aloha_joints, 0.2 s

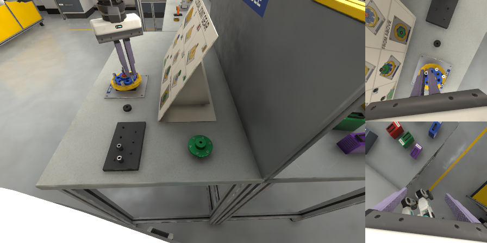R joints 154 69 -115 113 -55 114 -93, 310 -340 230, 0 0 -100, -64 -77 0, 128. L joints 116 38 -121 64 -66 87 65, 571 331 83, 0 0 -100, -71 71 0, 11. Torso joints 241. Base. Head 15 49. Camera 145 21 386, 63 17 -76, 27 -96 0
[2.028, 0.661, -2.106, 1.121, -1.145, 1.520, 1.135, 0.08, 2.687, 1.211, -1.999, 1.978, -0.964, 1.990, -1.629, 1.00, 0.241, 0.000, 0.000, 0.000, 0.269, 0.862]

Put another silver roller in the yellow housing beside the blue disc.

[2.019, 0.664, -2.107, 1.128, -1.150, 1.509, 1.138, 0.00, 2.687, 1.211, -1.999, 1.978, -0.964, 1.990, -1.629, 1.00, 0.241, 0.000, 0.000, 0.000, 0.269, 0.862]
